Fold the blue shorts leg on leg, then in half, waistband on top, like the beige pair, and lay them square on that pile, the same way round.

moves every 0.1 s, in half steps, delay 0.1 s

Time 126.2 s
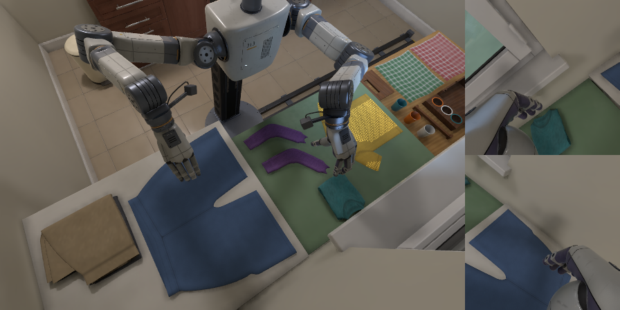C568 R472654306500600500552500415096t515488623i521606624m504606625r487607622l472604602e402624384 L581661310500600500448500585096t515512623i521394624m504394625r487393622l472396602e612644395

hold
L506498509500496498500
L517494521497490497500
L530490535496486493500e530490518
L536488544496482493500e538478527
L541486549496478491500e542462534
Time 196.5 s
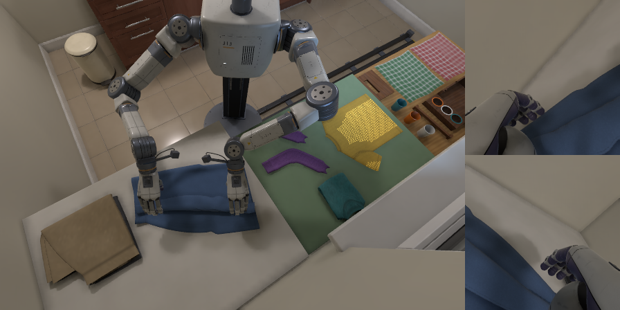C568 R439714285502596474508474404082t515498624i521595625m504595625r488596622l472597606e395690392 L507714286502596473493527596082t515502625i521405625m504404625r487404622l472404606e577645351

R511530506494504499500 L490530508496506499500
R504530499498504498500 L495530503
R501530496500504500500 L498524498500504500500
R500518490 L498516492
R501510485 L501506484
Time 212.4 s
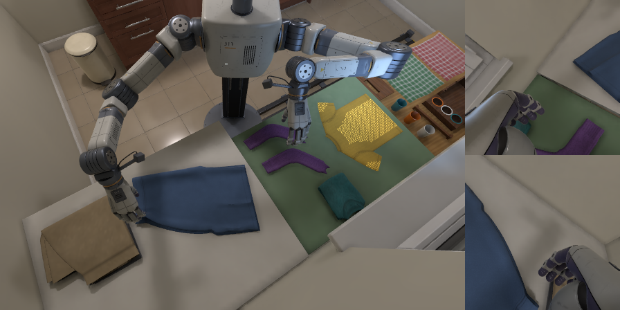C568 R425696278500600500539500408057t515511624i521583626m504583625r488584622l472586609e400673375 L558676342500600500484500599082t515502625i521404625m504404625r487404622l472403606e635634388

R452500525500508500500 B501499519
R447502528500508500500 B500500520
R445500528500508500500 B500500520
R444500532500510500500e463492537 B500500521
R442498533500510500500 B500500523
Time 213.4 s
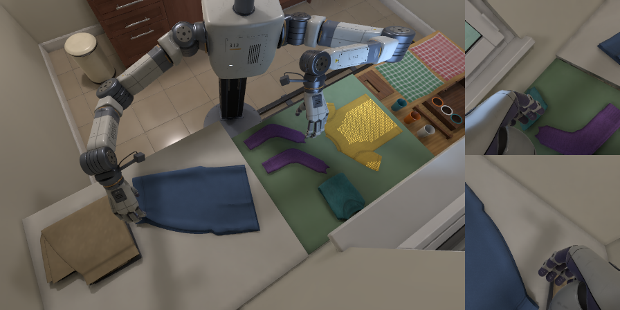C568 R425696277500600500540500408057t515511624i521583626m504583625r488584622l472586609e395671375 L574676350500600500469500595082t515502625i521404625m504404625r487404622l472403606e644634408

R432500537500512500500 L500500500 B500500526
R432500537500510500500 B500500526
R432500537500510500500 B500499526
R430502535500512500500 B500500525
R432502537502512500500 B501500525
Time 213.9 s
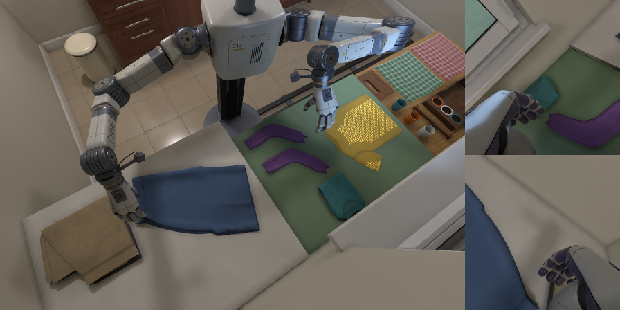C568 R425696277500600500540500408057t515511624i521583626m504583625r488584622l472586609e393668375 L584676356500600500460500592082t515502625i521404625m504404625r487404622l472403606e647634420

R434500535500512500500 B500500525
R438500534500510500500 B500499525
R436498536500510500500 B500500524
R438498534500510500500 B500500523
R441500531500510500500 B500500522
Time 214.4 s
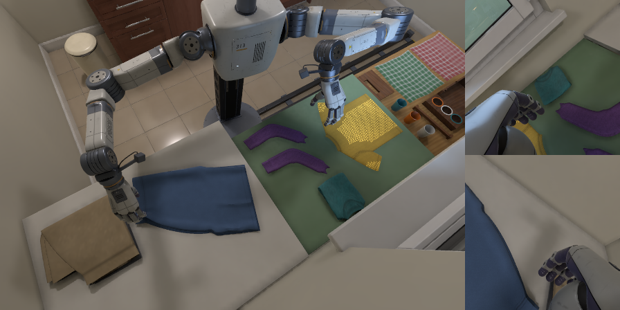C568 R425696277500600500540500408057t515511624i521583626m504583625r488584622l472586609e392659377 L592676363500600500452500588082t515502625i521404625m504404625r487404622l472403606e650634432

R443500530500510500500 B500499522
R445502528502510500500 B500499521
R447500528500508500500 B500500519
R450500525500508500500 B500500518
R456498524500506500500 B500500517
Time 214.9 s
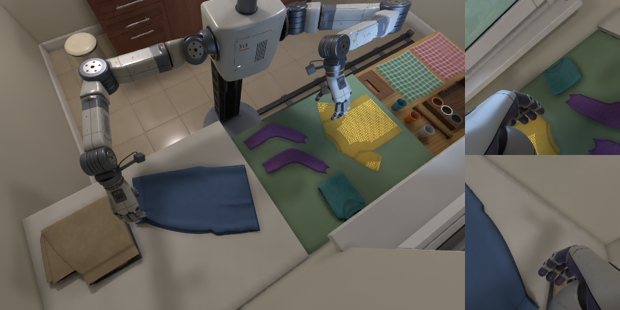C568 R425696277500600500539500408057t515511624i521583626m504583625r488584622l472586609e393648378 L598676369500600500445500584082t515502625i521404625m504404625r487404622l472403606e651634442

R459500521500506500500 B500500516
R463502518500506500500 B500500514
R467502517500506500500 B500500512
R470500514500506500500 B500500511
R474500514 B500500509
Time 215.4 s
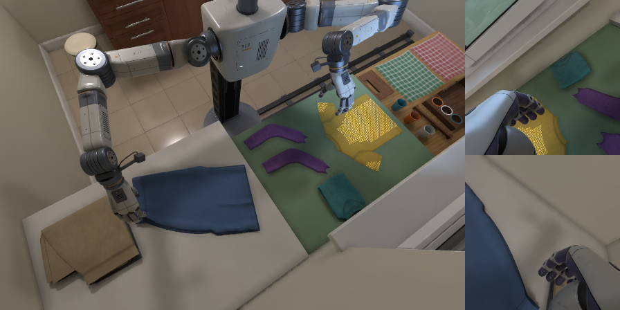C568 R425696277500600500540500408057t515511624i521583626m504583625r488584622l472586609e395641378 L602676373500600500441500581082t515502625i521404625m504404625r487404622l472403606e651634448

R480498510500504500500 B500500508
R484500510 B500500506
R489500504 B500500504
hold
R498500500
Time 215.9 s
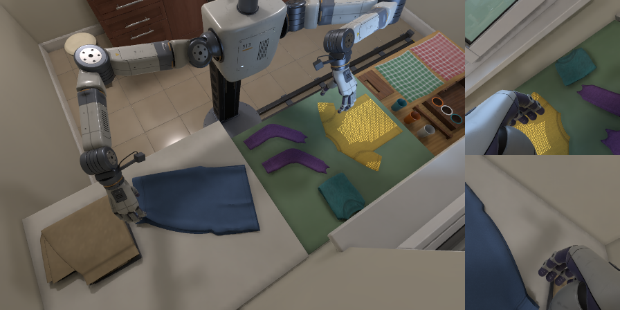C568 R425696277500600500540500408057t515511624i521583626m504583625r488584622l472586609e395639378 L604676375500600500439500580082t515502625i521404625m504404625r487404622l472403606e651634451

hold
hold
R498502502500494500500
R497506503500486500500
R495512505500478500500
R495514507500474498500
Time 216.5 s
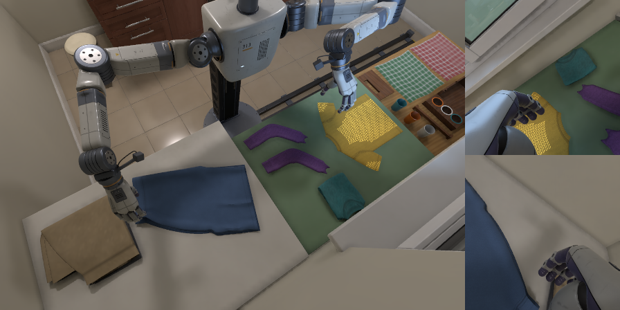C568 R425696278500600500544500410057t515511624i521583626m504583625r488584622l472586609e395640378 L604676375500600500439500580082t515502625i521404625m504404625r487404622l472403606e651634451

R496516509500472498500
R494514509500468498500
R493516508500466500500
R492518510500464500500r500499500l500499500
R494520509500462500500
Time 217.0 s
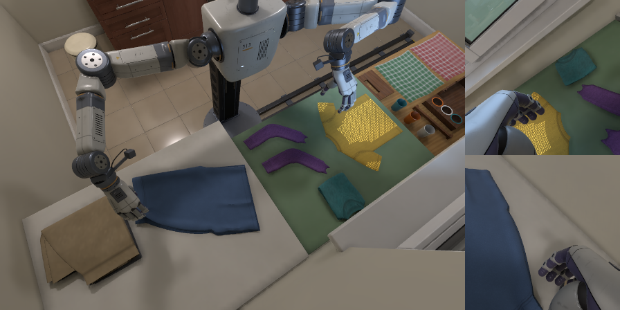C568 R423700280501600500565499424057t515511624i521583626m504583625r488584622l472586609e395644376 L604676375500600500439500580082t515502625i521404625m504404625r487404622l472403606e651634451

R492520512500460498500
R492520510500460498500
R490522512500458498500
R490524510500458500500
R492522510500458500500
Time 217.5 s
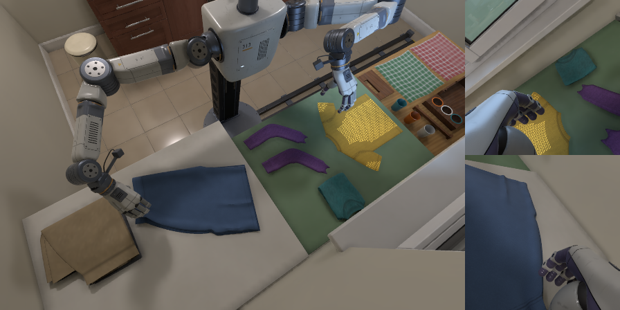C568 R422704282502600499584498446057t515511624i521583626m504583625r488583622l472585609e396648373 L604676375500600500439500580082t515502625i521404625m504404625r487404622l472403606e651634451

R492522510500460500500
R492522512500460500500
R494524511500460500500
R494522509500462500500
R493522508500464500500
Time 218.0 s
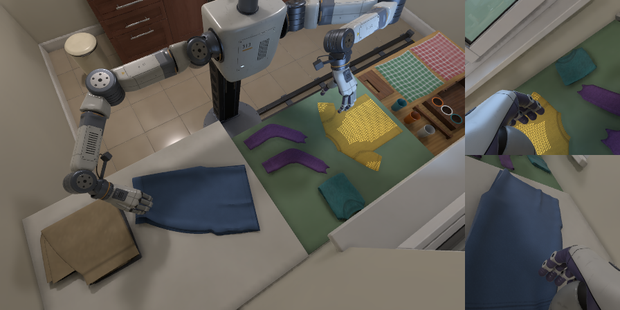C568 R420710285502600500598497481057t515511624i521583626m504583625r488583622l472585609e400655365 L604676375500600500439500580082t515502625i521404625m504404625r487404622l472403606e651634451

R493522508500466500500t500501500
R495520507500468500500
R495518507502470500500
R495518507500474500500
R497518505500476500500
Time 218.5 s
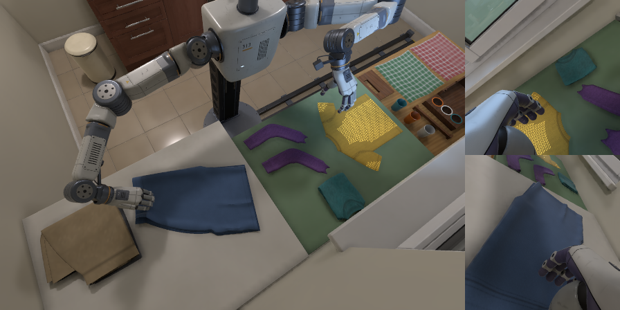C568 R418715287503600500600497507057t515511624i521583626m504583625r488583622l472585609e405660359 L604676375500600500439500580082t515502625i521404625m504404625r487404622l472403606e651634451

R497516505500480500500
R497512503500484500500
R497512503500488500500
R498510502500490500500
hold
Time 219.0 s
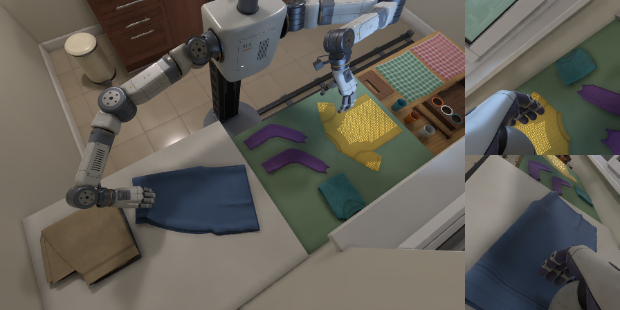C568 R418718288503600500598497521057t515512624i521583626m504583625r488583622l472585609e407663356 L604676375500600500439500580082t515502625i521404625m504404625r487404622l472403606e651634451

hold
hold
R502510502
R504520501
R504526501
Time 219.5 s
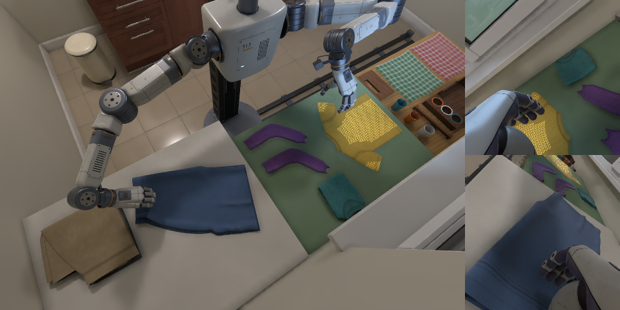C568 R418719288503600500597497523057t515512624i521583626m504583625r488583622l472585609e408663356 L604676375500600500439500580082t515502625i521404625m504404625r487404622l472403606e651634451

R502522500
R500518500
R500514500
R500512500
R500510500
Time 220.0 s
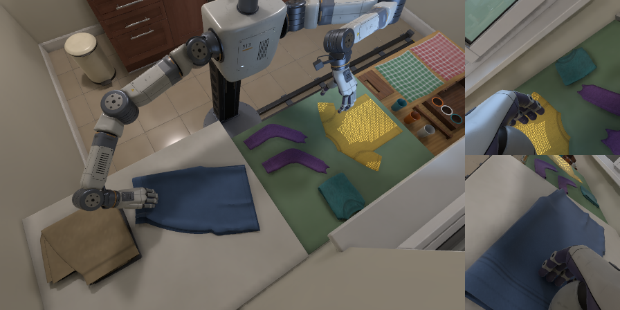C568 R418724288503600500597497523056t515512624i521583626m504583625r488583622l472585609e408665356 L604676375500600500439500580082t515502625i521404625m504404625r487404622l472403606e651634451

Rt500499500
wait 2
Rr500497500l500497500
Rt501508500i500496500m500498500r500494500l500495500
Rt501516498i500492499m500496499l500495500
Rt502522497i500489499m500494499
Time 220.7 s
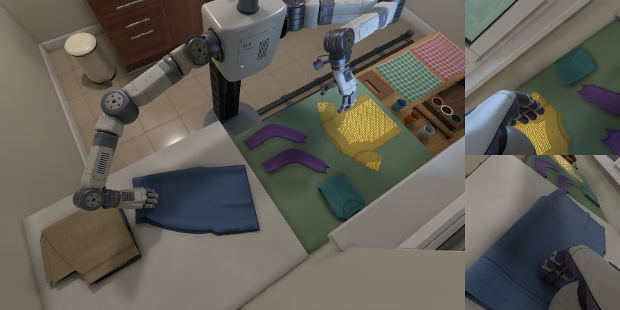C568 R418724288503600500597497523053t515513624i521581626m504582625r488579622l472581609e408665356 L604676375500600500439500580082t515502625i521404625m504404625r487404622l472403606e651634451

Rt501520496i500489498m500493499r500496500l500496500
Rt501510499i500493500m500493500r500494500l500494500
Rt500501500m500494500r500493500l500493500
Rt500497501r500494500l500494500
Rt500496501i500499500r500497500l500497500
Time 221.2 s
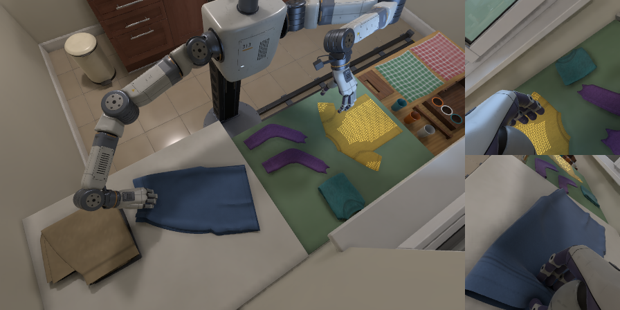C568 R419725288503600500597497523026t516531622i521571625m504573624r488571622l472573609e408665356 L604676375500600500439500580082t515502625i521404625m504404625r487404622l472403606e651634451

Rt500493502i500501500m500501501r500502500l500502500
Rt499490502i500504500m500503501r500506500l500506500
Rt499489501i500505500m500504500r500507500l500507500
Rt499490501m500504500
Rt500491501i500504501
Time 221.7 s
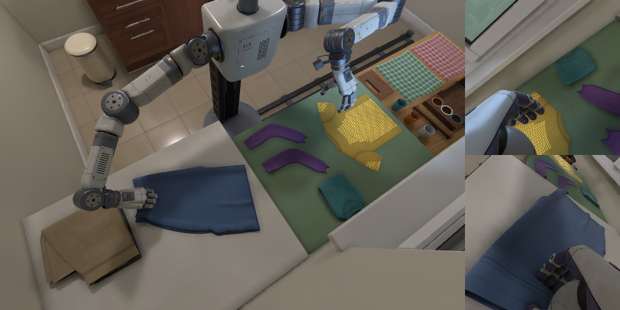C568 R418724288503600500597497523038t515522624i521575625m504575625r488575622l472577609e408665356 L604676375500600500439500580082t515502625i521404625m504404625r487404622l472403606e651634451

Rt500493501m500502501
Rt500494501
Rt500503500i500498500r500495500l500495500
Rt501510499i500495499m500498500
Rt501516497i500492498m500496499
Rt501516497i500492499m500496499r500498500l500498500
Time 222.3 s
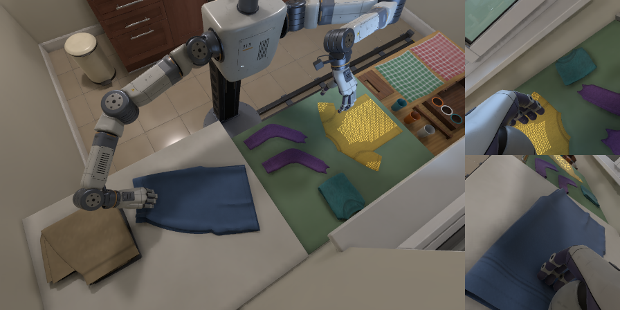C568 R418724288503600500597497523042t515520624i521575626m504577625r488573622l472575609e408665356 L604676375500600500439500580082t515502625i521404625m504404625r487404622l472403606e651634451

Rt501516496i500491499m500495499r500497500l500498500
Rt501509498m500496500r500497500l500497500
Rt501509498i500492499m500495500r500496500l500496500
Rt500503500i500494499m500496500r500496500l500496500
Rt501505499i500493499m500496500l500496500
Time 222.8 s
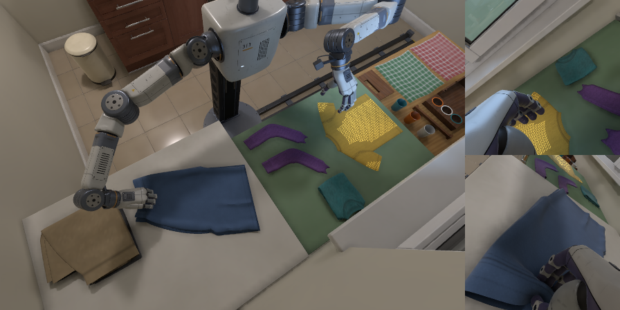C568 R419725288504600500597496523018t516537621i521568625m504571625r488569622l472571609e408665356 L604676375500600500439500580082t515502625i521404625m504404625r487404622l472403606e651634451

Rt500503500m500497500r500497500l500497500
Rt501507498i500492498m500496499r500497500l500497500
Ri500492498m500496499r500497500
Rt500504499i500493499r500497500l500498500
Rt500501500i500495499m500499500
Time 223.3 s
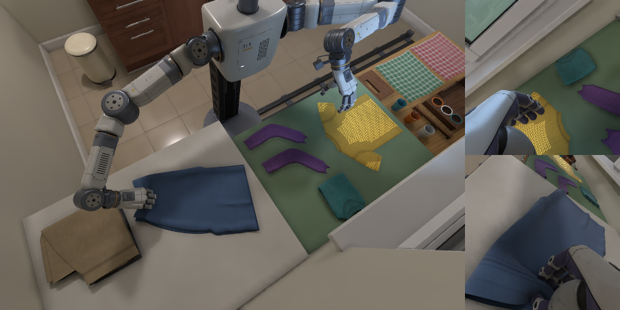C568 R419724288504600500597496523012t516538622i521565625m504566624r488563622l472565609e408665356 L604676375500600500439500580082t515502625i521404625m504404625r487404622l472403606e651634451

Rt500499501i500496500l500499500
Rt500498501i500497500r500498499l500499500
Rt500497501i500498500m500500501l500499500
Rt500497501l500498500
hold
Rt500498501i500499500r500499500
Rt499500500i500498499m500499500
Rt500502500i500497500r500499500
Rt500504499i500496499m500498500
Rt501510497i500493498m500497499
Rt502518493i499488496m500494498r500498500l501499500
Rt503525489i499484495m500493497
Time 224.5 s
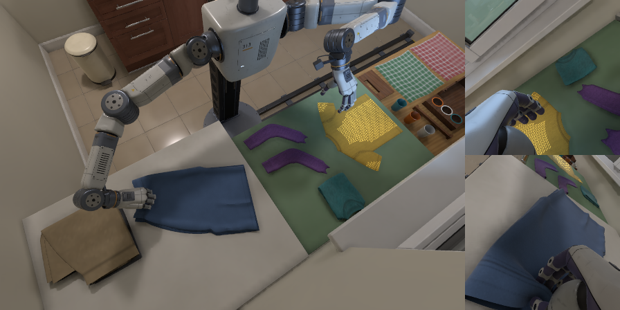C568 R419724288504600500597496523014t515536623i521564625m504564625r488561621l472562609e408665356 L604676375500600500439500580082t515502625i521404625m504404625r487404622l472403606e651634451

hold
Ri500485495m500494498
Rt503520491i500484495m500493498l500499500
Rr500499500
Rt503521490r500498500
Ri499483494m501492497l500499500
Rr500498500
Rl500499500
hold
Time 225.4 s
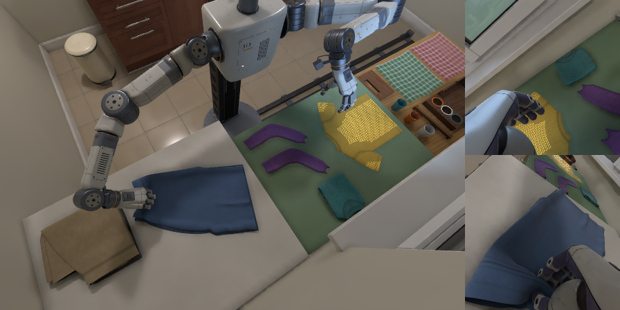C568 R419724288504600500597496523005t516542622i521562625m504562624r488558622l473559609e408665356 L604676375500600500439500580082t515502625i521404625m504404625r487404622l472403606e651634451

Rt502522490i498483494
hold
Rl500499500
Rr500498500
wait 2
R498500498
R498494498
R500486500m500492497
R502478502t503522489i499482494
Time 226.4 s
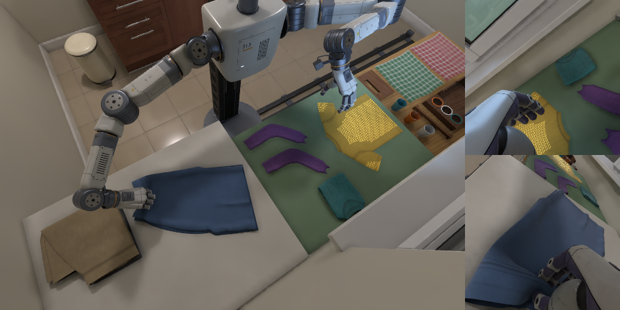C568 R419724288503600501597496523005t516542622i521562625m504562625r488558622l473558609e408665356 L604676375500600500439500580082t515502625i521404625m504404625r487404622l472403606e651634451

R507470503
R511464502
R513462503m500492497r500498499l500499500
R515462503t503523489i500482493
R513468503
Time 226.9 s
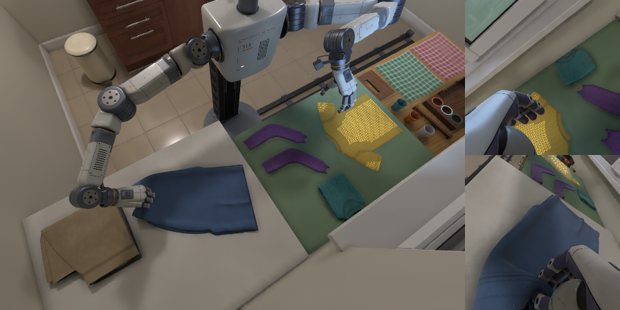C568 R421715289503600500597497523004t515542622i520562626m504561625r487557622l473558609e406661358 L604676375500600500439500580082t515502625i521404625m504404625r487404622l472403606e651634451

R513474503m501492497
R509484502
hold
Rr500498500
hold
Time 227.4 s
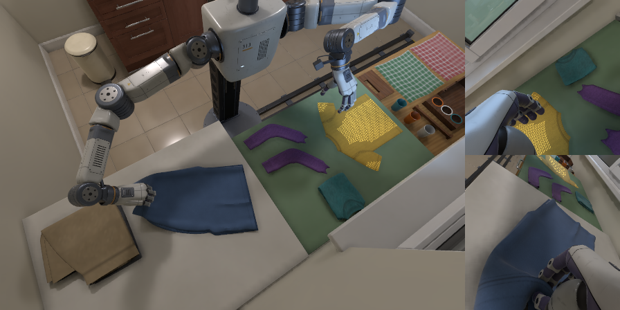C568 R423712289503600501597497523004t515542622i520562625m504561625r487556622l473557609e405660359 L604676375500600500439500580082t515502625i521404625m504404625r487404622l472403606e651634451

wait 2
R507492503499500504500
R513482503498500509500
R519474504497500515500
R524470505497500515500
R526468507496500517500
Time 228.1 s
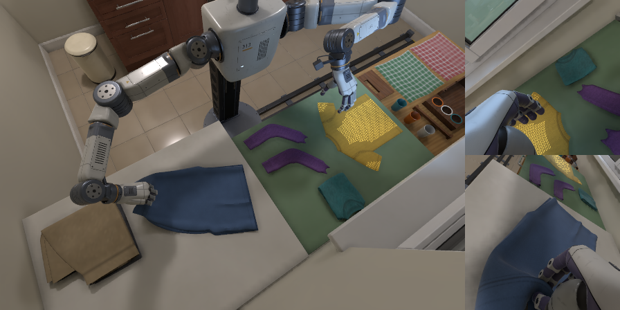C568 R425709290497600499597503523004t515542622i520561625m504561625r487556622l473557609e404659360 L604676375500600500439500580082t515502625i521404625m504404625r487404622l472403606e651634451

R528466506496500519500m500492497
R532466507494500522500
R536464507495500524500
R539464508493500524500
R540466508495500526500t503524488l500499500
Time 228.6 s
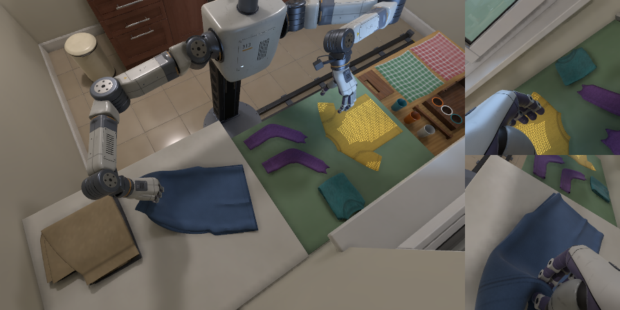C568 R432700291478597495595523522004t515542622i520561625m504560625r487556622l473557609e403656362 L604676375500600500439500580082t515502625i521404625m504404625r487404622l472403606e651634451

R543464509494500528500
R547464510494500528500
R549464510494500530500i500482494
R549466510494500530500
R551468510493500532500m500492497
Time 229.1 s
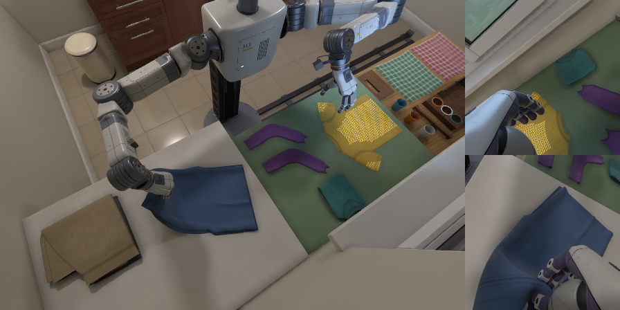C568 R441692293458590491588543521004t515541623i521561625m504560625r487556622l473556609e405657359 L604676375500600500439500580082t515502625i521404625m504404625r487404622l472403606e651634451

R553470511493500532500t503525488r500498499e533508462
R556472513493500532500m501492497
R558476512493500532500t503526488i498482493m501492497l500499500
R560480512493500534500e546496456
R560482512493500532500t503526487e542470458
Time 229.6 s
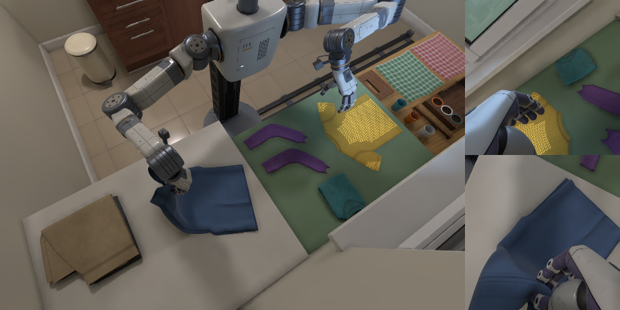C568 R454685295434574485572567517004t515541623i520560626m504559625r487555622l473556609e415660348 L604676375500600500439500580082t515502625i521404625m504404625r487404622l472403606e651634451

R560482512493500532500m500492497e540450465 Le500502500
R556484513494500528500e540446469 Le500500500
R554490513495500524500e537454474
R550498512496500517500t504527487e538468476
R547506510497500513500e536478478
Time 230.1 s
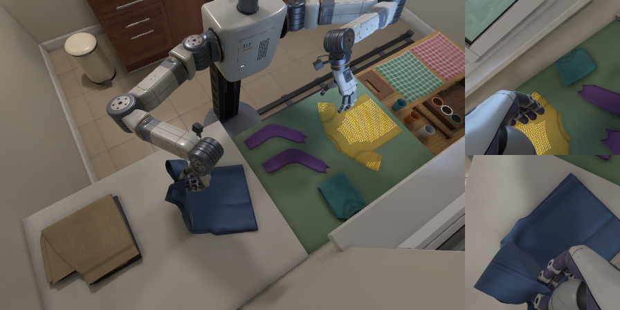C568 R466681298421558482557581513004t515541623i520560625m504559625r487555622l473555609e423651342 L604676375500600500439500580082t515502625i521404625m504404625r487404622l472403606e651634451

R545512509498500511500m501492497e533486481
R543516509498500509500i500481493r500498500e535488480
R541520510497500507500e533486483
R537522509499500504500l500499500e526478488
R532522507499500504500e523476491
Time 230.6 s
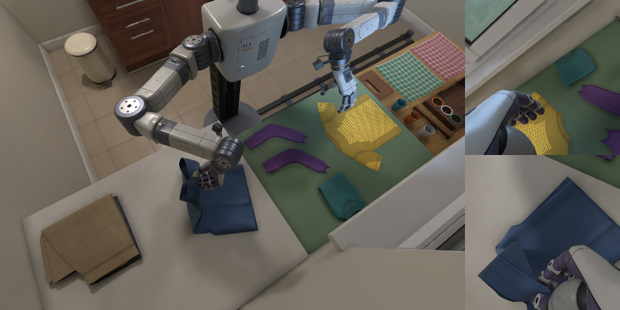C568 R476684300416551480550586512004t515541623i519560626m504559625r487554622l473555609e431647337 L604676375500600500439500580082t515502625i521404625m504404625r487404622l472403606e651634451

R528522506e521484492
R526520505m500492496e519492492
R515514503e509496496
hold
hold
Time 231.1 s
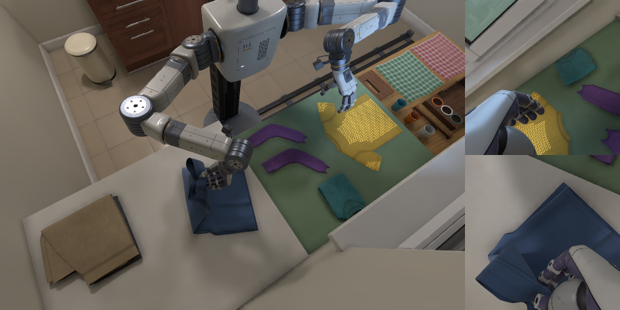C568 R481689301416550480549587511004t515541623i519560626m504558625r487554622l473555609e436643335 L604676375500600500439500580082t515502625i521404625m504404625r487404622l472403606e651634451

R500500502
hold
hold
hold
hold
